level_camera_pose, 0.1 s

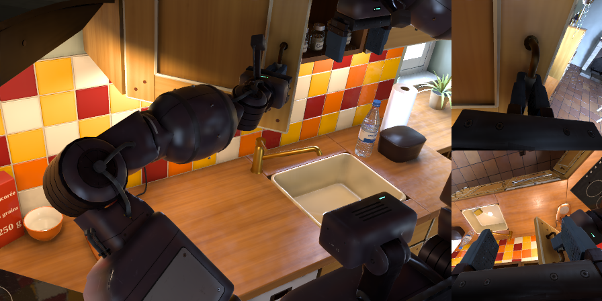R 275 335 888, 0 100 0, -86 0 -51, 94. L 148 433 969, 43 -3 90, 90 0 -43, 8. Camera 1154, 5 55 83, 100 -8 0
R569584472500600500414500449094 L537608492543497590590500457008

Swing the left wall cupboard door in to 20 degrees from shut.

L538608495540497591592500460000
